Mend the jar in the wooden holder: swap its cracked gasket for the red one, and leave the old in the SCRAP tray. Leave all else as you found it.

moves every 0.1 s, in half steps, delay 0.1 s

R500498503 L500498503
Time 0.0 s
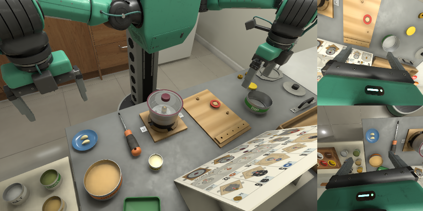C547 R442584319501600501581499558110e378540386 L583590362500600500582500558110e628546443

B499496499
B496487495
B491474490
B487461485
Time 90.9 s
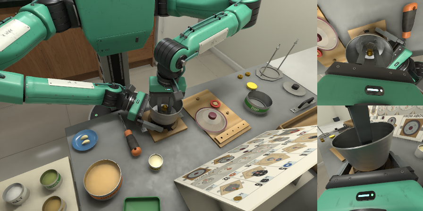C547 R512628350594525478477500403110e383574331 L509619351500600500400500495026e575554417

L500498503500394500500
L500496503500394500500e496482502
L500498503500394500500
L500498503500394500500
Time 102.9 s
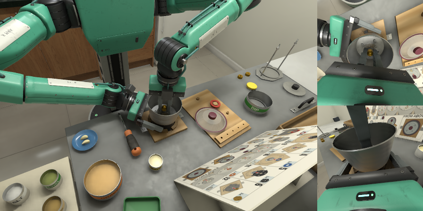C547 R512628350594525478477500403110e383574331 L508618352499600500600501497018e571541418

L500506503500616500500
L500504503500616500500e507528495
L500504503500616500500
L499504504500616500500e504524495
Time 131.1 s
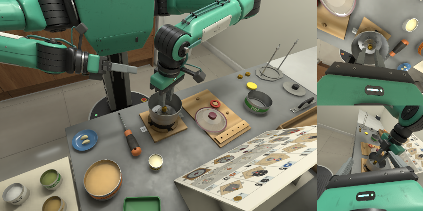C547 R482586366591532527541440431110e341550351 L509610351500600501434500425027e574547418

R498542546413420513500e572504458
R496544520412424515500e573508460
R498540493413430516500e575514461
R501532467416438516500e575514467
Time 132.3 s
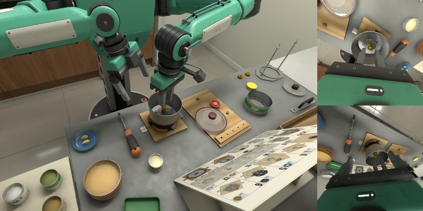C547 R486596356536593493545489589110e379557333 L509610351500600501434500425027e574547418

R502494494493498502500e510506498
hold
hold
hold
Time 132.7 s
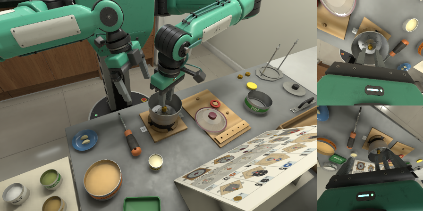C547 R487594352534593484542500591110e381558332 L509610351500600501434500425027e574547418

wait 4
L500464503500500500495e495480503
L500434503e494466508
L500444503
L502480501502500501500
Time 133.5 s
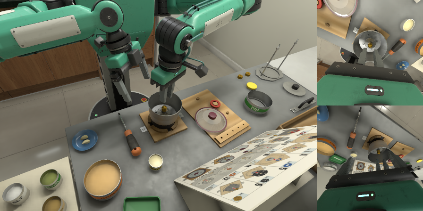C547 R487594352534593484543500590110e381558332 L509603351500600501434500425022e573542419

L511494493509500511500
R506500502500500500460 L520492485518500523500
R528508508500500500460 L524490481522500526500
R551516514498502499460 L524490481524500528500
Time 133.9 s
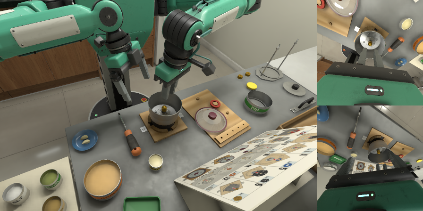C547 R487594352534593484543500590110e382558332 L510600350495600505434501425022e574545419

R561520515498502499472 L525490482524500528500
R558522512 L525490482524500528500e487530478
R546534507 L521490484522500526500
R533542501 L515496489521500525500
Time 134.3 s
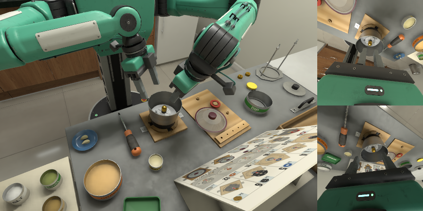C547 R498598354534593484543500590070e394559331 L515598345475594522434500425022e573552415

R518528500 L500520500514500517500
R507510501 L488540511509500508500
L488532514
R497498503
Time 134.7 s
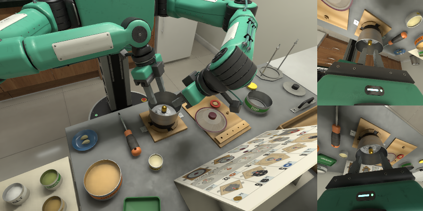C547 R504605354534593484544500590056e398562331 L517602344461585535434500425022e572559413

hold
hold
L499500502
hold
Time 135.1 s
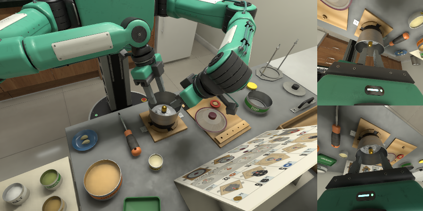C547 R504605354534593484543500590056e398562331 L516603345461585535434501425022e572560413

hold
L499500502
hold
hold
hold
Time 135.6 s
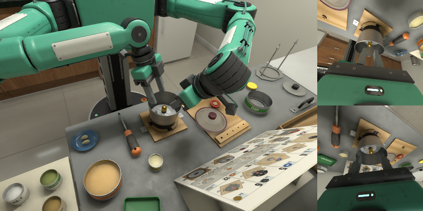C547 R504605354534593484543500590056e398562331 L516604345461585535434501425022e572560412

R507520501 L491514511
R515542497 L483532517e504516501
R521554497 L480542520e506518502
R521552497 L480540517e503516500
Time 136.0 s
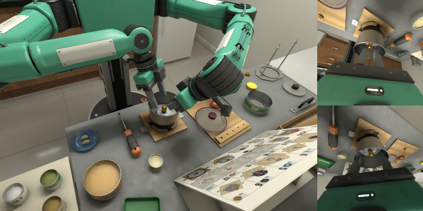C547 R506611353534593484543500590056e399564330 L514608347461585535434501425022e573562413

R517546499 L480536517
R513536497 L483530517
R510528498 L487524512
R508522499 L491518511
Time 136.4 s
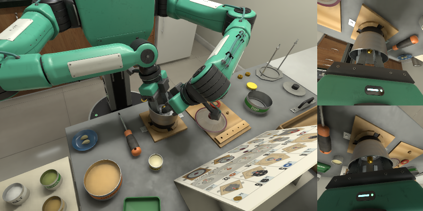C547 R509620352534593484544500590056e403570330 L510616350461585535434501425022e574565414

R504512501 L492514509
L492514509
hold
hold
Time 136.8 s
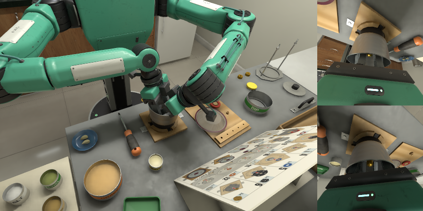C547 R510622352534593484544500590056e404572330 L509619351461585535434500425022e575567414

hold
R499498502499498502460 L499498502500500500478
R499498502499498502460
R499498502500500500460
R500498506501500498490
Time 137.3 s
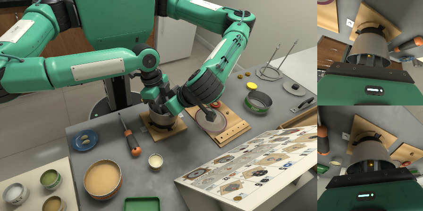C547 R510622351533593484543500590048e404571330 L509620351461585535434501425017e575567414

R500498506500500500490
R500498506500500500490
hold
hold
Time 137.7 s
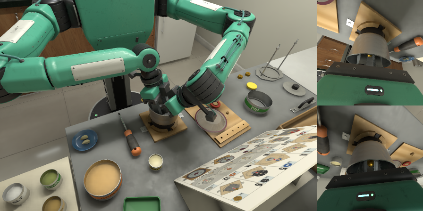C547 R510622351533593483543501590047e404571330 L509620351461585535434501425017e575567414

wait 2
L499498502499484502500
L499498502499468502500e522496521
L500498503500462500500
R500498506501500498500 L499498502500462500500
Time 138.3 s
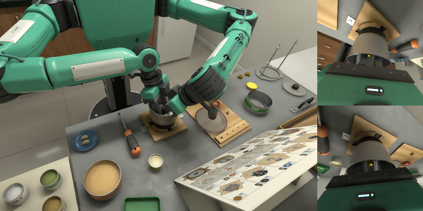C547 R510622351533593483543501590047e404571330 L509620351456585529445500417017e577567417

L499498502502460501500
L499498502502460501500
L500498500500460500500
L499498502500464500500e519490524
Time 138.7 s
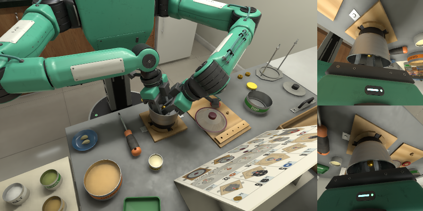C547 R510622351534593484543501590047e403572330 L509620351449585516470500405017e583567423

L499498502500476500500
hold
hold
L500498500500498500510
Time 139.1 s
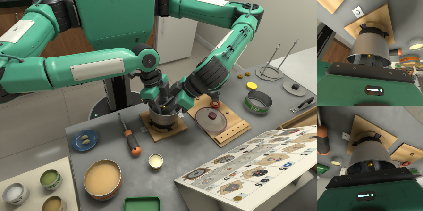C547 R510622351534593483543501590047e403572330 L509620351448585509483500401017e586565426

L500498500500498500505
L499498502500502500500
L499498502500516500500
L499498502500530500500
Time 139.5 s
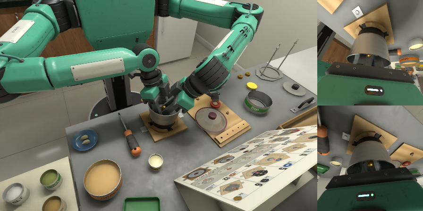C547 R510622351534593483543501590047e404571330 L509620351448585509483500401022e586565426

L499498502500536500500
L497498503500538500500
L499500504500538500500e470502467
L500498503500538500500
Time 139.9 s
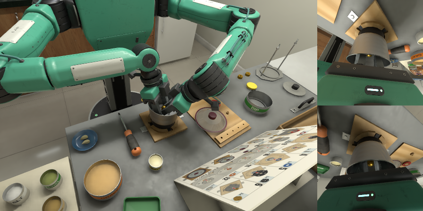C547 R510622351534593483543501590047e404571330 L508620351452584523457500410022e582567421

L499496502498538499500
L499500502500536500500
L499498504500522500500
L499498502
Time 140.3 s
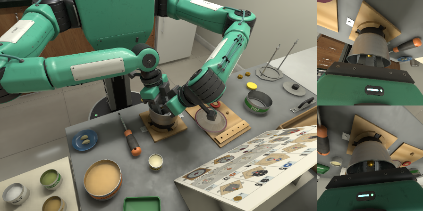C547 R510622351534593483543501590047e404571330 L509620351460584535435501424021e576567415

hold
hold
L500498503500500500478
hold
hold
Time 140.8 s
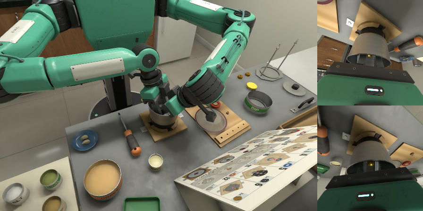C547 R510622351534593483543501590047e404571330 L509619351460584536434500425018e575568414

hold
L499498502500498500500
L499498502500484500500
L499498502498470499500e520498520
L500498503498462499500
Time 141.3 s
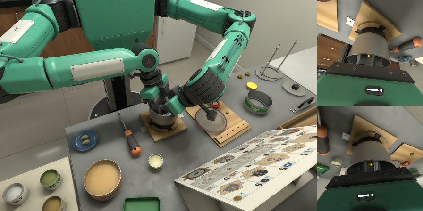C547 R510622351534593484543500590047e403571330 L509619351458585533439501420018e576568415

L500498500500460500500
R502498504 L499498502502460501500e523496525
L499498502500460500500
L499498502500462500500
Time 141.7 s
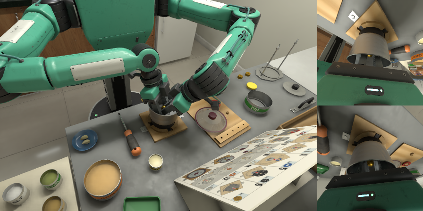C547 R510622351534593484543501590047e403571330 L509619351451585522460501408018e582567421

L499498502500464500500
L500498500500476500500
hold
hold
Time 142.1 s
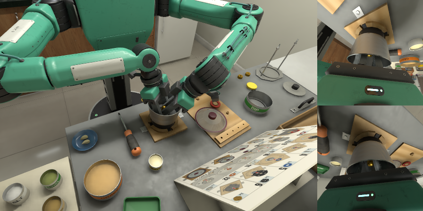C547 R510622351533593483543501590047e404571330 L509619351448585509484500401017e586566426

R500498506501500498510 L497498500500500500510
L497498500499500502505
R500498503
hold
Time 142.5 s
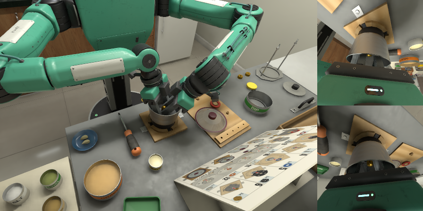C547 R510622352534593484543500590057e404572330 L509619351447584509484500401022e586566426

R497494503 L500496503
R493480505 L507486501
R487460510 L516474500
R476432513 L521462500e500478503
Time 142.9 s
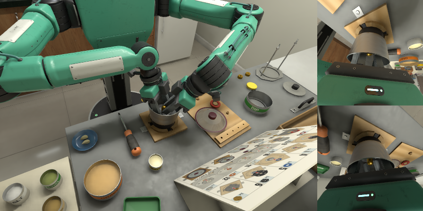C547 R510621352534593484543499590057e403571330 L509619351447584509484500401022e586566427

R466410516 L524456499e500478503
R451408511 L525454498e500482503
R442422501500500500540 L525456498
R422452484500500500540 L515472497
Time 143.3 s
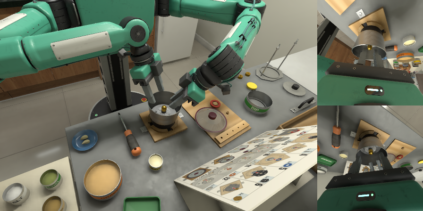C547 R501603355534593484543500590057e397562331 L515609350447584509484500401022e587561428

R405478470500500500540 L504490501
R396492462500500500524e386508517 L497498500
R394494461e387508525 L496498502498500496505
R396494462e386508533 L492502504497500485500
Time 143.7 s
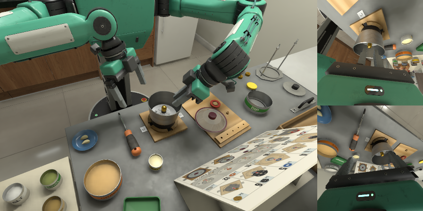C547 R484598349535592484543500590110e377561333 L516607350447584509484500401022e587560429

R396492462 L485506506496500471500
R393492462 L481506505494500464500
R400494463 L481508505494500461500
R439498480500500503500 L482508506494500461500
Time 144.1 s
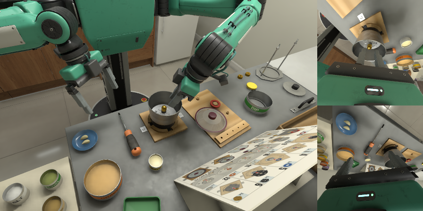C547 R459597339535592484543499590110e352564341 L513608350466594506484500401027e584554426

R480498493 L482506506492500462500e456448471
L486504504494500464500
L486504504496500465500
L488502505495500478500
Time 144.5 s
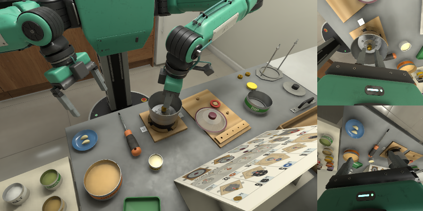C547 R454597337534593484543500590110e344565345 L510610351490599502484500401027e576543421

hold
hold
hold
hold
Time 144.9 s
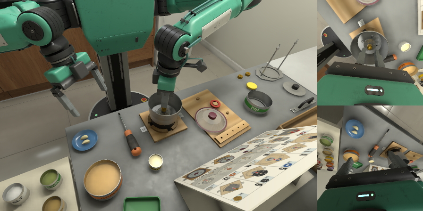C547 R454597337534593484543500590110e344565345 L508610351500600500484500401027e572540419

hold
hold
L500496503501500498500
hold
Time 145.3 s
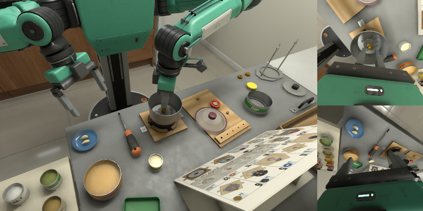C547 R454597337534593484543500590110e344565345 L508610351500600500484500401027e572540419

L500498503500500500500
hold
hold
L502498501500540500500
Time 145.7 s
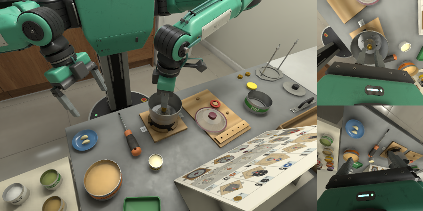C547 R454597337534593484543500590110e344565345 L508610351500600500484500401027e572540419

L502498501500580500500e504518495
L500500503500596500500
L500498503500596500500e505518497
L502498504500596500500
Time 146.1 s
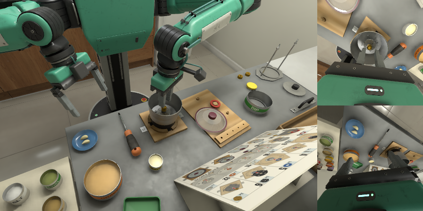C547 R454597337534593484543500590110e344565345 L508610351500600500435500424027e573543418

L500498503499596502500e505520497
L500500503500598500500
L500498503500598500500e503518497
L500498503500596500500
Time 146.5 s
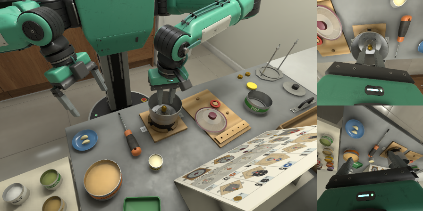C547 R454597337534593484543500590110e344565345 L508610351500600501401500485027e574547417

L502498504500590500500
L502498504500558500500e503508500
L502500501499522502500
hold
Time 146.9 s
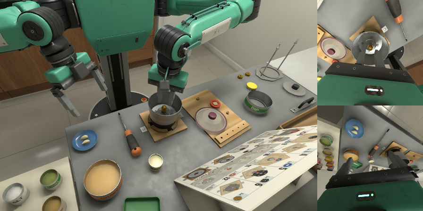C547 R454597337534593484543500590110e344565345 L509610351500600501406500535027e574550417

hold
L500498503
hold
L502498504
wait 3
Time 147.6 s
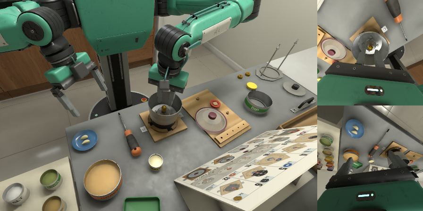C547 R454597337534593484543500590110e344565345 L509610351500600500407500537027e575549418

L499520504
L499542504
L500544506
L502530504
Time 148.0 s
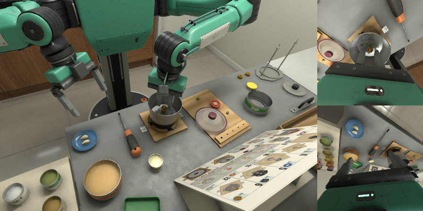C547 R454597337534593484543500590110e344565345 L508616351500600500407500537027e575552417

L500514503
hold
hold
L500498503500500500473
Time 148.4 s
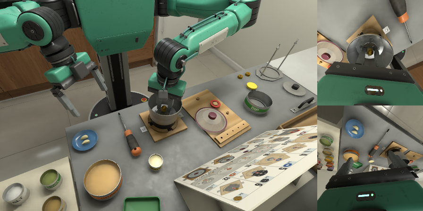C547 R454597337534593484543500590110e344565345 L508619351500600500407500537027e575554417

hold
hold
hold
L500498503500492500500
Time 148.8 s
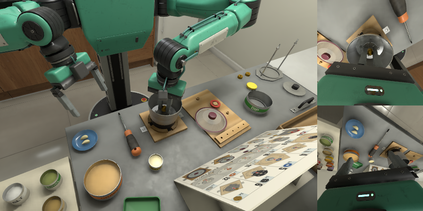C547 R454597337534593484543500590110e344565345 L508619351500600500407500537018e575554417

L500498503500454500500e497490500
L502498501500412500500
L500498503500390500500
L500498503500392500500e494486498
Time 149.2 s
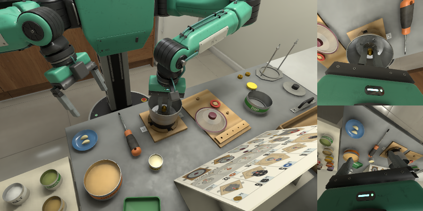C547 R454597337534593484543500590110e344565345 L508619351500600500400500495018e575553417

L500498503500430500500
hold
hold
hold
